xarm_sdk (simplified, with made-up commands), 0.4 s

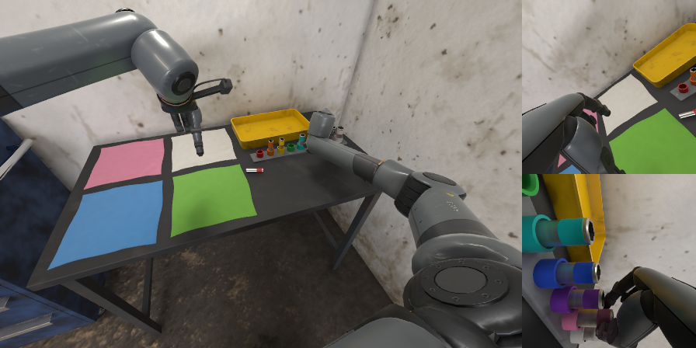R 707 -588 877, 4 -77 -63, 97 -13 22, 9, tips 17 27 123, 25 61 125, 6 45 63, -14 43 57. L 605 -49 1024, 0 0 -100, -100 0 0, 71, tips 17 13 122, 29 -105 124, 6 -44 75, -13 -40 67. Base. Camera 127 -32 1311, 68 -28 -68, -38 -92 0
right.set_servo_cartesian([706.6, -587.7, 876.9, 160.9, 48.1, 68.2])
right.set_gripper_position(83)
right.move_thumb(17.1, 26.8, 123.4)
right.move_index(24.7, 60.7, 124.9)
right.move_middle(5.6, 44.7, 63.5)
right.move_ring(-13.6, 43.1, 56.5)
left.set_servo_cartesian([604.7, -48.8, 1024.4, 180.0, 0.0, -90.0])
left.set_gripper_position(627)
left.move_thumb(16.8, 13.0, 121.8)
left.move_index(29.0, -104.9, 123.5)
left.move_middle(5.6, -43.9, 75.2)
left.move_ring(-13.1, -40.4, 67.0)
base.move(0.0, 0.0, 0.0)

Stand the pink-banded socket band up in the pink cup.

right.set_servo_cartesian([706.8, -588.1, 869.5, 160.8, 48.1, 68.1])
right.set_gripper_position(0)
right.move_thumb(23.5, 52.9, 114.4)
right.move_index(22.7, 36.9, 113.9)
right.move_middle(5.6, 44.5, 63.5)
right.move_ring(-13.5, 43.2, 56.5)
left.set_servo_cartesian([604.5, -48.5, 1024.6, 180.0, 0.0, -90.0])
left.set_gripper_position(628)
left.move_thumb(16.8, 12.6, 122.0)
left.move_index(29.1, -105.0, 123.5)
left.move_middle(5.6, -44.3, 75.4)
left.move_ring(-12.9, -39.6, 67.1)
